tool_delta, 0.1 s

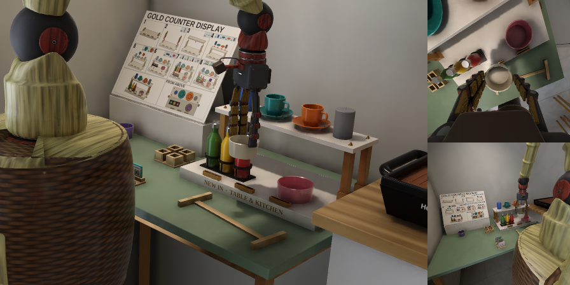R 102 487 1513, -1 100 0, 38 1 -93, 72. Base. Camera 635, 2 32 95, 100 -5 0

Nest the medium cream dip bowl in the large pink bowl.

R550545494499501500496 B500500500
